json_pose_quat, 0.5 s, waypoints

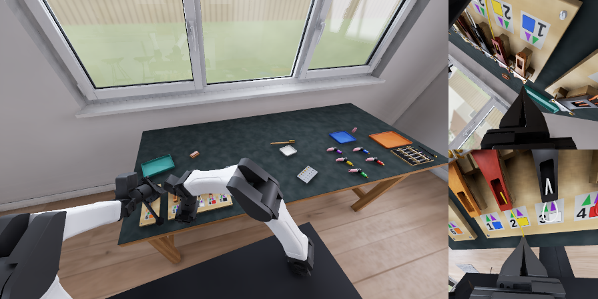R 367 31 32, -12 24 -96, -41 -90 -17, 0. L 478 119 74, 67 -43 -60, -8 76 -64, 0. Camera 32 -25 710, 69 -22 -69, -30 -95 0
{"right": {"position": [0.367, 0.031, 0.032], "rotation": [0.106, -0.970, 0.203, 0.084], "gripper": 0.000}, "left": {"position": [0.478, 0.119, 0.074], "rotation": [0.327, -0.157, 0.881, -0.305], "gripper": 0.000}}

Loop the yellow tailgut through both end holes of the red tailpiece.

{"right": {"position": [0.368, 0.035, 0.035], "rotation": [0.129, -0.952, 0.261, 0.093]}}
